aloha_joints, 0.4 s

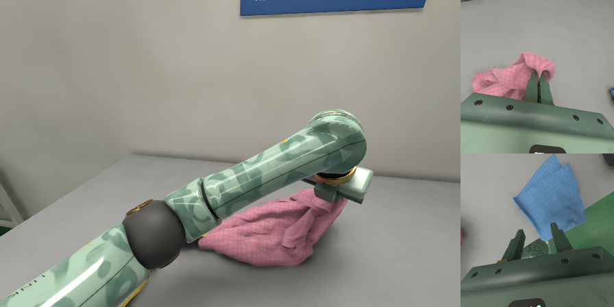R joints 162 85 -102 113 -142 159 -13, 436 -441 326, 9 1 -100, -43 -90 -5, 50. L joints 103 -11 -59 72 80 -107 -111, 658 -153 257, 50 -33 -80, -56 -83 0, 2. Torso joints 98. Base. Head 10 25. Camera 281 16 521, 89 16 -42, 17 -98 0
[1.801, -0.184, -1.023, 1.255, 1.390, -1.865, -1.932, 0.02, 2.829, 1.484, -1.789, 1.964, -2.486, 2.775, -0.225, 0.45, 0.098, 0.000, 0.000, 0.000, 0.174, 0.435]

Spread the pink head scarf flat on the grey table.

[1.774, -0.258, -1.052, 1.103, 1.331, -1.762, -2.042, 0.00, 2.844, 1.495, -1.800, 1.958, -2.509, 2.799, -0.303, 0.45, 0.098, 0.000, 0.000, 0.000, 0.175, 0.433]
